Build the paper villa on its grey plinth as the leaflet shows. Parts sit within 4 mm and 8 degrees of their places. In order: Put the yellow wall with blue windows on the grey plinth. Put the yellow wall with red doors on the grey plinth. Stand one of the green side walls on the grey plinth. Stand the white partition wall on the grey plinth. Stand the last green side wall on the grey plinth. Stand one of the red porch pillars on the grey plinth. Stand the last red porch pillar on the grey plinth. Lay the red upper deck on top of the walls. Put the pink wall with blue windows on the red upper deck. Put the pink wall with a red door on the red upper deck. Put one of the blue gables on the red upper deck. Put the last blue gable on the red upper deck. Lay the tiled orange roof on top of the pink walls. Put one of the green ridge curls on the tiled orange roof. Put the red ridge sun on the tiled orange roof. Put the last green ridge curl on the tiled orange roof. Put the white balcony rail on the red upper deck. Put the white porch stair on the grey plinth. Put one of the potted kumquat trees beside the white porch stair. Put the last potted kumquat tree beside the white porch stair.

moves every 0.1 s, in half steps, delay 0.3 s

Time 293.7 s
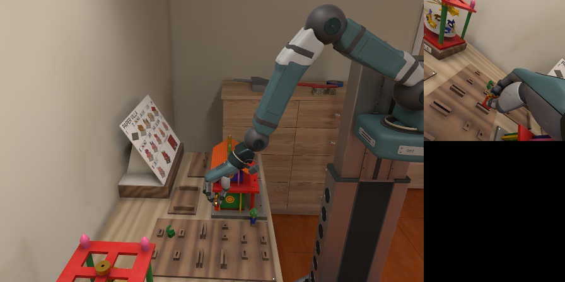C524 R505638454497599490400498508000t515540624i521555625m505555625e580507463

R509414488
R509430488500498500500
R507452489500498500500
R502472492
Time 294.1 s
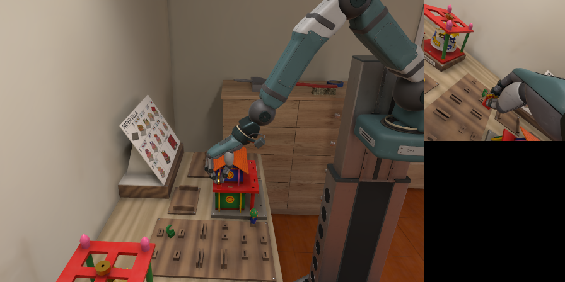C524 R507616452496599490400496505000t515540624i521555625m505555625e592493463

R501488496500498500500
hold
hold
B499500500
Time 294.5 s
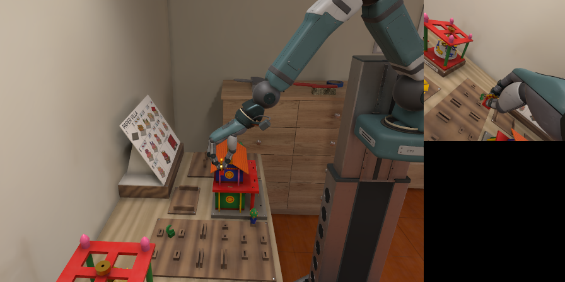C524 R509607450496599490400496504000t515540624i521555625m505555625e597489463

B493500500
B482500499
B469500498
B457500496
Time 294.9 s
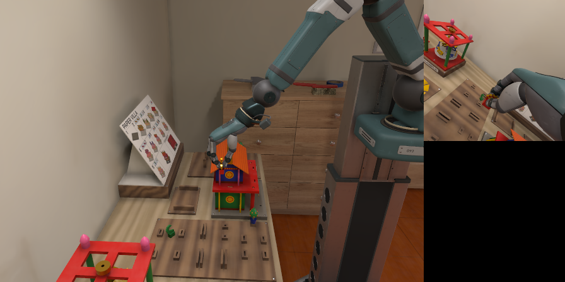C524 R509607450496599490400496504000t515540624i521555625m505555625e598489464

B447500495
B441500495
B438500495
B438500495
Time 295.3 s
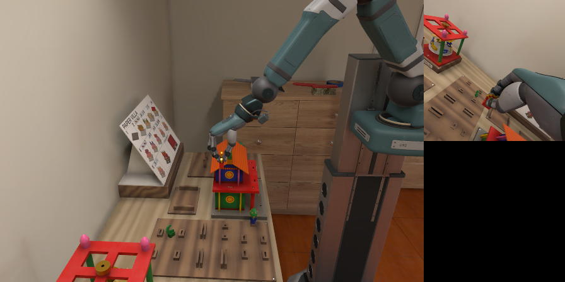C524 R509607469496599490400496505000t515540624i521555625m505555625e598489482

B440500495
B446500496
B453500496
B464500497
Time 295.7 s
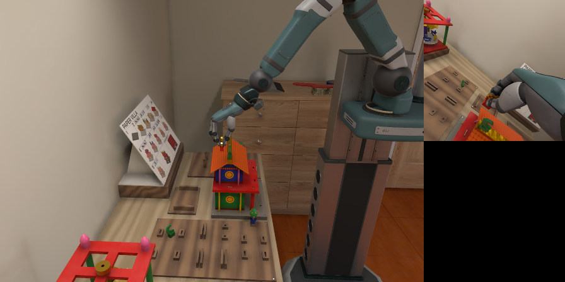C524 R510607495496599490400496506000t515540624i521555625m505555625e599489509

B476500498
B489500499
hold
hold
